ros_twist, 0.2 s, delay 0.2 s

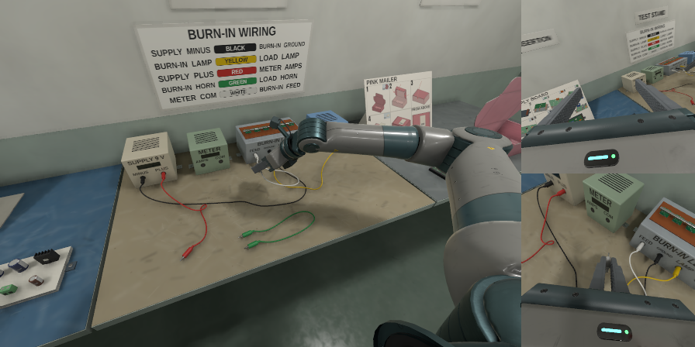R 661 -232 90, 59 34 -73, 50 -86 0, 12. L 442 519 327, 91 -40 -7, -41 -90 -11, 128. Base. Head -22 40. Camera 132 -31 543, 71 -28 -65, -37 -93 0

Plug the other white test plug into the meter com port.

right_twist: {linear: {x: 0.064, y: 0.135, z: -0.003}, angular: {x: -0.02, y: 0.00, z: -0.67}}
right_gripper: {position: 0.000}
left_twist: {linear: {x: 0.000, y: 0.002, z: -0.001}, angular: {x: 0.00, y: 0.00, z: 0.00}}
left_gripper: {position: 0.128}
cmd_vel: {linear: {x: 0.000, y: 0.000}, angular: {z: 0.00}}
head: {pan: 0.00, tilt: 0.00}
